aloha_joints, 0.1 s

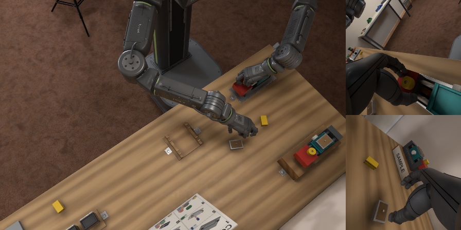R joints 72 53 -75 86 82 -43 -17, 634 -234 899, 23 -1 -97, 69 70 16, 62, tips 12 2 105, 20 76 105, 5 76 105, -9 34 55, -18 32 50. L joints 85 11 -93 70 122 -70 -72, 488 -70 893, 0 -1 -100, 54 84 0, 46, tips 14 -8 104, 20 -67 105, 6 -66 105, -8 -34 53, -18 -33 48. Torso joints 665. Base. Camera 789 -660 1955, -31 23 -92, 60 80 0
[1.491, 0.192, -1.625, 1.226, 2.131, -1.215, -1.253, 0.57, 0.014, -0.008, 0.104, 0.020, -0.067, 0.105, 0.006, -0.066, 0.105, -0.008, -0.034, 0.053, -0.018, -0.033, 0.048, 1.250, 0.921, -1.304, 1.502, 1.428, -0.747, -0.304, 0.77, 0.012, 0.002, 0.105, 0.020, 0.076, 0.105, 0.005, 0.076, 0.105, -0.009, 0.034, 0.055, -0.018, 0.032, 0.050, 0.665, 0.000, 0.000, 0.000]

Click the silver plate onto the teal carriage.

[1.541, 0.209, -1.626, 1.266, 2.153, -1.206, -1.234, 0.51, 0.013, -0.013, 0.104, 0.020, -0.067, 0.105, 0.006, -0.066, 0.105, -0.008, -0.034, 0.053, -0.018, -0.033, 0.048, 1.258, 0.818, -1.275, 1.239, 1.675, -0.892, -0.703, 0.77, 0.012, 0.002, 0.105, 0.020, 0.076, 0.105, 0.005, 0.076, 0.105, -0.009, 0.034, 0.055, -0.017, 0.032, 0.050, 0.665, 0.000, 0.000, 0.000]
